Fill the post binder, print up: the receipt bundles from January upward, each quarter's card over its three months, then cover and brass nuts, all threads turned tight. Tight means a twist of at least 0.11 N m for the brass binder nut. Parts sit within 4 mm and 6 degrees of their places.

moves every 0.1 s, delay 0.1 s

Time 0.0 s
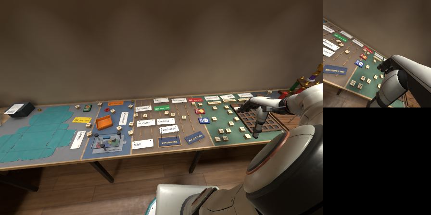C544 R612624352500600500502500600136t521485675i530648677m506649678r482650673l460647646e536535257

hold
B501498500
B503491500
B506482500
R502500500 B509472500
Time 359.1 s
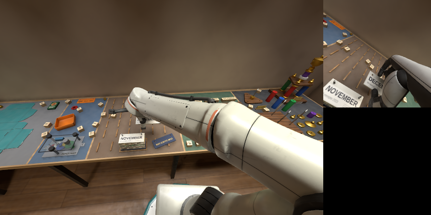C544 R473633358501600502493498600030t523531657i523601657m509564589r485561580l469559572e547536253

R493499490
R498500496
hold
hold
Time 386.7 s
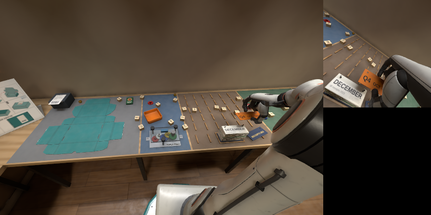C544 R626633369500600500494500600030t522532658i523601659m509564589r486561579l469559573e556538273

R499499500
hold
hold
R494505495
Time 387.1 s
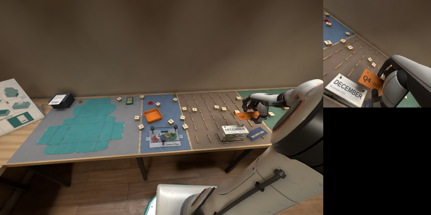C544 R625632369500600500494500600030t522532658i523601659m509564589r486561579l469559573e556538273

R489511490
R484516486501501501500
R482518484
R482516484
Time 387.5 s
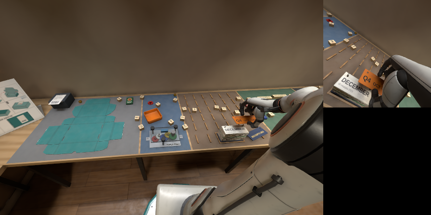C544 R619639364499600500494500600030t522532658i523601659m509564589r486561579l469559573e552537270

R484511486500501501500
R487506488
R490504490
R494502494
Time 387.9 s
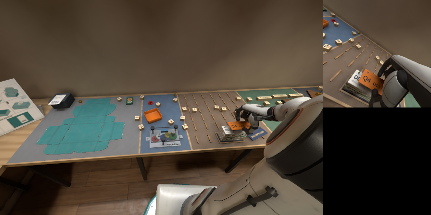C544 R613643359499600501495499600030t522532658i523601659m509564589r486561579l469559573e548536266

hold
hold
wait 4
R498499499
R496499499
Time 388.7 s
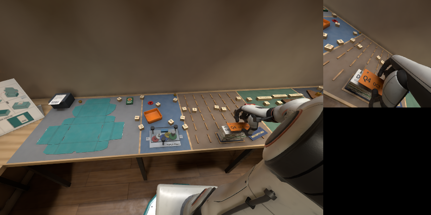C544 R613643358498600500495499600030t522532658i523601659m509564589r486561579l469559573e547536266

R495500498
R494500498
R494500498
R494499499
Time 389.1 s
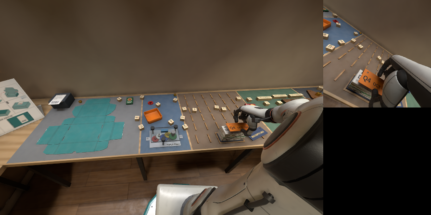C544 R611643358499600500495499600030t522532658i523601659m509564589r486561579l469559573e545536264

R494499499500499500500
R494499499
R494500498
R495501499
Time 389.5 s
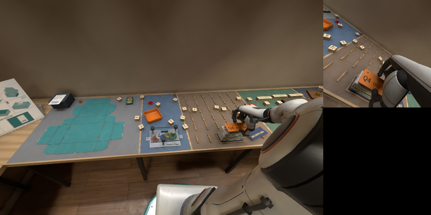C544 R608643357499600500494499600030t522532658i523601659m509564589r486561579l469559573e544536263

R498502500
R500503501
R501504502
R500504502
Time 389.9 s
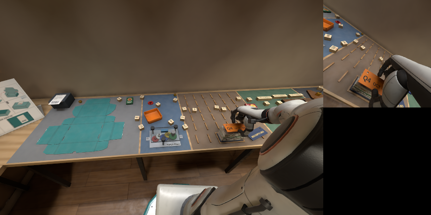C544 R608645358498600500494500600030t522532658i523601659m509564589r486561579l469559573e544536264

R500504500
R500503499
R500503499501500500500
R500503499
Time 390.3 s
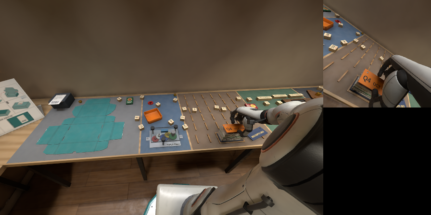C544 R608646358499600500494499600030t522532658i523601659m509564589r486561579l469559573e545536264

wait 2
R499499500
hold
R500501500
R500503500
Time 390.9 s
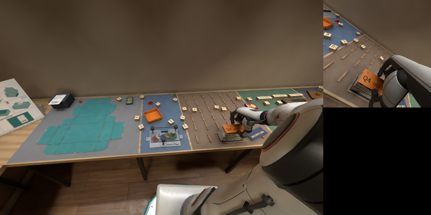C544 R608647358498600501494499600030t522532658i523601659m509564589r486561579l469559573e545536265

R500504500
R500504500
R500503500
hold
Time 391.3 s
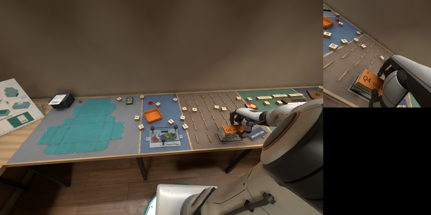C544 R608649358498600501494499600030t522532658i523601659m509564589r486561579l469559573e546536265

hold
hold
R499500499
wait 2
R500499500499501500500
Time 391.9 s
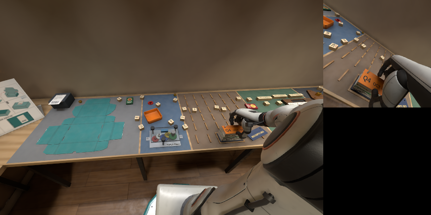C544 R607649358498600501494499600030t522532658i523601659m509564589r486561579l469559573e546536265

hold
R500499500500500500500
hold
hold
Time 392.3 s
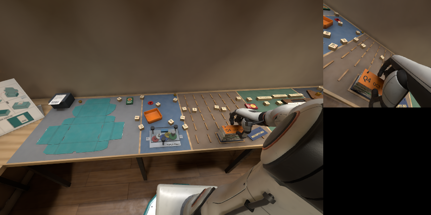C544 R608649358498600500495500600030t522532658i523601659m509564589r486561579l469559573e546536265

Rt500505499i500495499
R500498500t500502500i500498500
Rt500499501i500501501
R500497499t498500501i500502503
R499496499t499498503i500502504
R500493500t498499502i499502503m500498506r500498505l500499502
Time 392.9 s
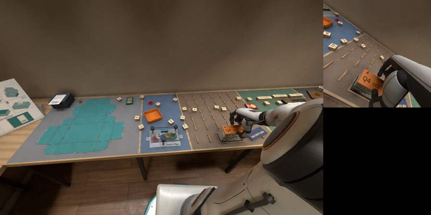C544 R608648358498600500495499600031t521531659i523603661m509564589r486561579l469559573e546536265

R500486500500500499500t498498502m500499508l501497508
R502479500500499499500t499498501i499501500m500500508r500496506l500499506
R513475502500497499500t500498501m500500509r500498507l500499503
R528477505499495499500t502498501m500499507r500499506l500500502
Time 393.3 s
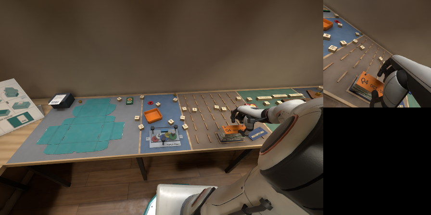C544 R609641358500600501494499600034t520529661i522604663m509563598r486557586l469557579e544536264

R540487508499494500500m500499506r500500506l501500502
R548496509500492500500r500500503l501500502
R551502509500491500500t501500500r500500503l501500502
R552503509500491500500m500500501l500500502
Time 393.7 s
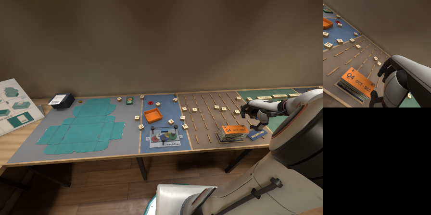C544 R627636361500600500483500599034t521528662i522605663m509562605r486557592l469557581e560539274

R550506510500492500500l500500502
R548509509500492500500l500499502
R549513509500492499500
R547515508501492499500l501499501
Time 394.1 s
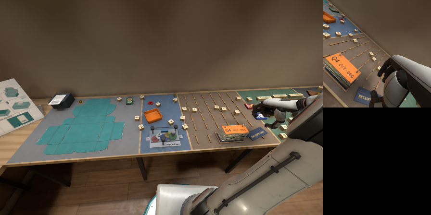C544 R649640365499600499470501595034t522528662i522605663m509562605r486557594l469556584e582550285

R542516507501493499500
R537517507501494499500
R528514506500496499500
R519509503500497499500
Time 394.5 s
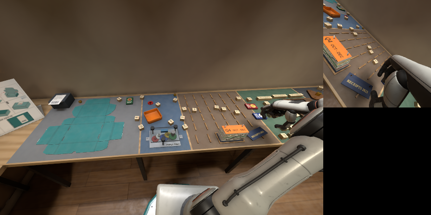C544 R667648369499600500460500592034t522528662i522605663m509562606r486557594l470555584e598565292

R509503502
hold
hold
hold
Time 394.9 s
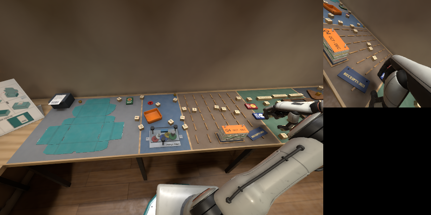C544 R671650370499600500458500591034t522528662i522605663m509562606r486557594l470555584e600568293

hold
hold
hold
R490503496
R479508492
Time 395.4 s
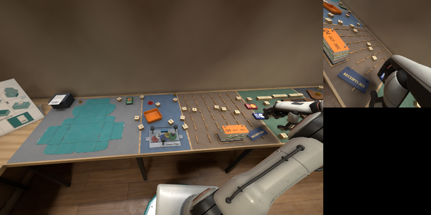C544 R671650370500600500458500591034t522528662i522605663m509562606r486557594l470555584e599567292

R468511488500501499500
R462515486500502500500
R464521486
R471525488500501500500
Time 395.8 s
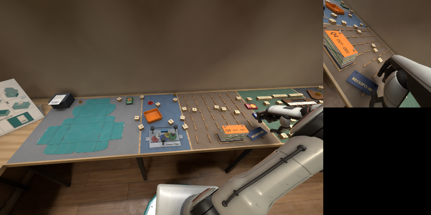C544 R657656365500600500460500592034t522528662i522605663m509562606r486557594l470555584e589556288

R483524493
R492519497
R498511499
hold
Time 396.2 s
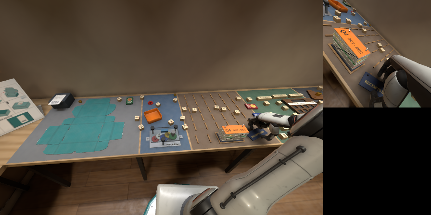C544 R650666362500600500460500592034t522528662i522605663m509562606r486557594l470555584e588555288

hold
hold
hold
R500501500
R500504500
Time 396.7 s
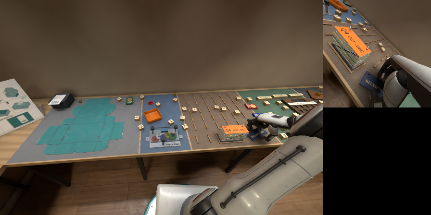C544 R651667362500600500460500592034t522528662i522605663m509562606r486557594l470555584e588555288

R500504500
R499502499t500502497i500499497
R499502499t500503499i500498499m500500499r500500499
R499503500t501502496i501499496m501500500r500501500
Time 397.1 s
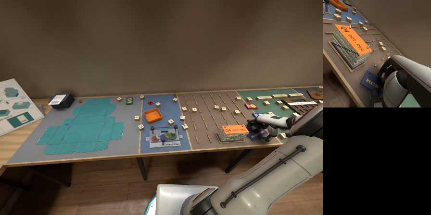C544 R651668362500600500460500592032t522529660i522603661m509562605r486557594l470555584e589556288

R499503500t501504494i501496495m500500501r500501500
R499502499m500500501r500500501
Rt501503497i501496498
Rt499499503i500498500m500500499r500500499
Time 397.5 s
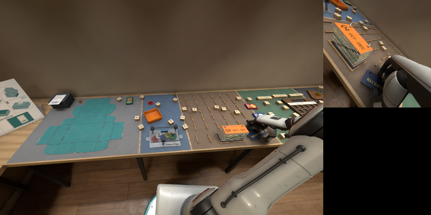C544 R651670362500600500460500592029t523532655i523602657m509562606r486557594l470555584e589556288

Rt499503503i500495499m500500496r500500497l500500498
Rt500507501i501493498m500499495r500500496l501500496
Rt500505500i501495499m500500495r500500496l501501496
Rm500500495r500500496l501501496
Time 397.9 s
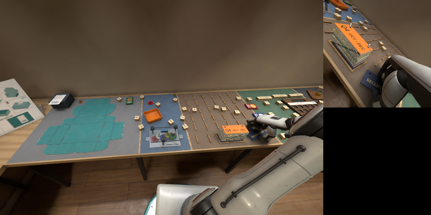C544 R651669362500600500460500592029t523531658i523601657m509561601r486557590l470556581e589556288

R500500500t500506500m500500495r500500496l500501496
Rt500506499m500500496r500500496
R499500500m500500496r500501496l500501497
R499499500m500500496r500501496l500501497
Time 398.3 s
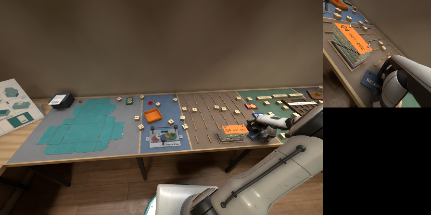C544 R651669362500600500460500592029t523532658i523601658m509562595r486557585l470557577e589556288

hold
R499497499t500507497i501493497m500501497r499501497l500501498
R499496499
R499493500m500502498r499502498l500501498
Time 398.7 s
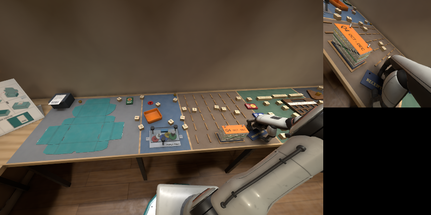C544 R651668362500600500460500592029t523531658i523601657m509563591r486558582l469558574e589556288

R499489500
R499481500
R500473499m500500499r500502498
R500461499
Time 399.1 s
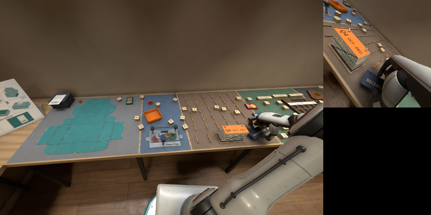C544 R651661362501600500460500592030t523531658i523601657m509564590r486560580l469559572e586554287

R498453500
R495448501500501501500
R490450502500503501500
R474464505500509500500
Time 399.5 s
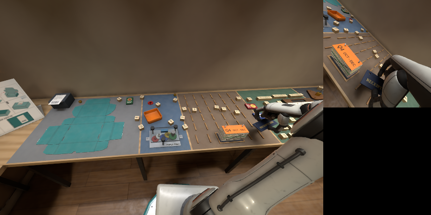C544 R649639363500600501463500593030t523531658i523601657m509564589r486561579l469559572e579548283

R457480509500515500500
R449489511500517500500
R454494511500515500500
R464496508500512500500
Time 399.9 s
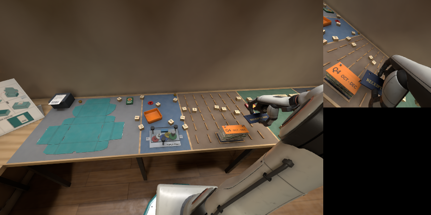C544 R630633367500600500485500599030t523531658i523601657m509564589r486561579l469559572e560539275

R475497505500508501500
R487498502501504501500
hold
R499499500500500500500
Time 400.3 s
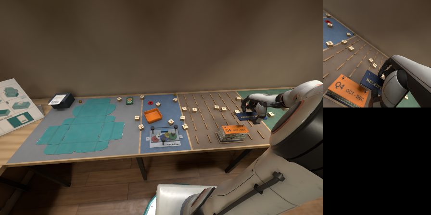C544 R623633369500600501493499600030t523531658i523601657m509564589r486561579l469559572e555538272

hold
hold
R500500499t501509497
hold
hold
